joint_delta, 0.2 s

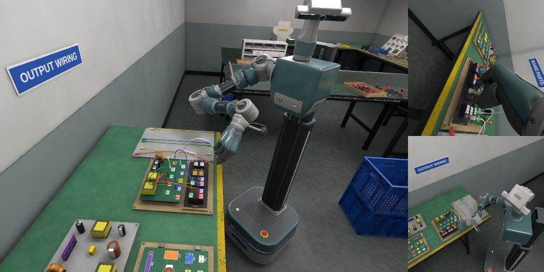R joints 53 32 -72 131 14 -93 30, 464 -5 891, 38 -32 -87, 74 67 8, 0, tips 15 36 124, 16 56 126, 7 45 63, -10 42 57, -22 41 51. Torso joints 654. Base. Camera 942 457 1425, -55 -64 -54, -78 62 5

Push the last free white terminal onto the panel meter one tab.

R473620533530538613471501t502513496i502488495m500500500r500501499l500501499 B500500500
